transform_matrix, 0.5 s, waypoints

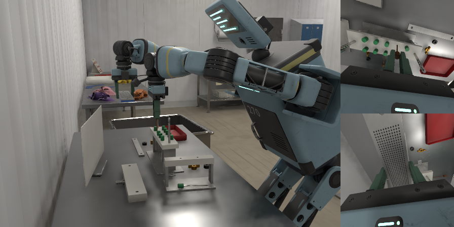R 644 -260 235, 0 -1 -100, -100 -1 0, 56. L 541 -47 186, 1 -1 -100, 1 -100 1, 13. Base. Camera 756 1099 449, -22 -95 -22, -97 23 -1
right matrix: 0.007 -1.000 0.004 0.644 -1.000 -0.007 -0.008 -0.260 0.008 -0.004 -1.000 0.235; gripper: 0.056
left matrix: 1.000 0.009 0.005 0.541 0.009 -1.000 -0.011 -0.047 0.005 0.011 -1.000 0.186; gripper: 0.013
base: 0.000 0.000 0.000

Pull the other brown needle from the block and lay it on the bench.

right matrix: 0.006 -1.000 0.000 0.643 -1.000 -0.006 -0.005 -0.259 0.005 0.000 -1.000 0.237; gripper: 0.046
left matrix: 1.000 0.009 -0.013 0.500 0.009 -1.000 -0.016 -0.046 -0.013 0.016 -1.000 0.241; gripper: 0.010
